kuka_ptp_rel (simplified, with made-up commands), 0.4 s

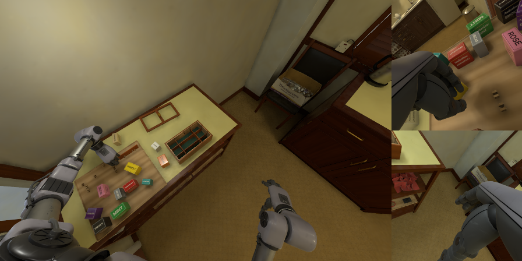R joints -18 0 137 0 -82 0, 350 -270 1103, 0 0 -100, 100 0 0, 96, tips 15 -12 123, 26 105 124, 5 106 125, -16 106 122, -40 102 103. L joints 1 50 62 78 -100 -136, 254 577 964, 0 1 -100, 38 92 0, 12, tips 14 -33 124, 22 -61 125, 5 -60 125, -11 -40 66, -27 -38 59. Torso joints 688. Base. Camera 221 22 1783, 44 16 -88, 34 -94 0

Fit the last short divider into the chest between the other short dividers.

R: PTP_REL {A1 -0.22, A2 0.23, A3 0.12, A4 0.10, A5 0.05, A6 0.15}
L: PTP_REL {A1 -0.34, A2 0.04, A3 0.27, A4 0.19, A5 0.13, A6 0.12}
SET_base({forward 13.7, left 40.9, turn_left -7.66})
